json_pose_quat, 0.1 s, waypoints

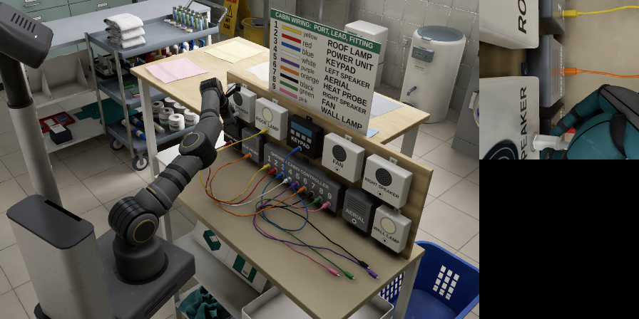R 713 143 213, 87 32 -37, -25 -35 -90, 5, tips 11 30 103, 13 56 106, 5 38 52. Base. Camera -547 -762 1054, 68 48 -56, 57 -82 -1
{"arm": {"position": [0.713, 0.143, 0.213], "rotation": [0.416, -0.731, 0.388, -0.376], "gripper": 0.005, "thumb": [0.011, 0.030, 0.103], "index": [0.013, 0.056, 0.106], "middle": [0.005, 0.038, 0.052]}, "base": [0.000, 0.000, 0.000]}

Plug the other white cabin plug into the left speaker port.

{"arm": {"position": [0.702, 0.141, 0.218], "rotation": [0.421, -0.730, 0.383, -0.380], "gripper": 0.006, "thumb": [0.012, 0.026, 0.104], "index": [0.013, 0.055, 0.106], "middle": [0.005, 0.037, 0.056]}, "base": [0.000, -0.001, 0.000]}
